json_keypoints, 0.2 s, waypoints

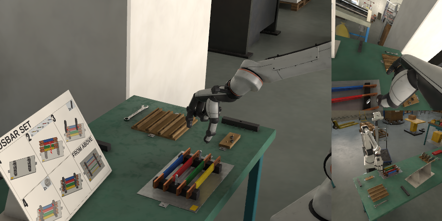R 527 144 969, 12 17 -98, 97 -21 8, 54, tips 21 15 177, 21 120 178, 9 62 106, -14 57 94, -30 55 85. Base. Camera -545 1387 1772, 64 -65 -41, -70 -72 4
{"arm": {"points": [513.2, 123.5, 1086.9, 491.0, 151.5, 966.5, 563.2, 136.0, 972.3], "thumb": [21.2, 15.5, 176.7], "index": [21.2, 120.0, 178.1], "middle": [8.6, 61.7, 105.6], "ring": [-13.6, 56.7, 94.0], "little": [-30.5, 55.2, 84.7]}, "base": [0.0, 0.0, 0.000]}

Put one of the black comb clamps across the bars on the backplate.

{"arm": {"points": [516.3, 61.2, 1083.2, 508.4, 97.1, 964.9, 564.4, 72.9, 969.7], "thumb": [21.2, 24.5, 176.7], "index": [21.2, 108.0, 178.1], "middle": [8.9, 61.9, 105.3], "ring": [-13.7, 56.7, 93.9], "little": [-30.2, 55.1, 84.8]}, "base": [0.0, 0.2, 0.000]}
